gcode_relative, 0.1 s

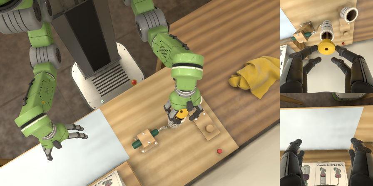R 421 -320 160, 21 0 -98, 0 100 0, 126, tips 18 -74 147, 18 74 147, -18 74 147, -18 -74 147. L 575 83 269, 32 -10 -94, 29 96 0, 42, tips 19 29 147, 18 -29 147, -18 -22 146, -18 23 146. Base. Camera 638 -122 1135, -23 14 -96, 53 85 -1

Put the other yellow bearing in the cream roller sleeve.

T2 G91 G1 X0.3 Y0.4 Z-0.4 A0.0 B0.0 C0.0 S27.3
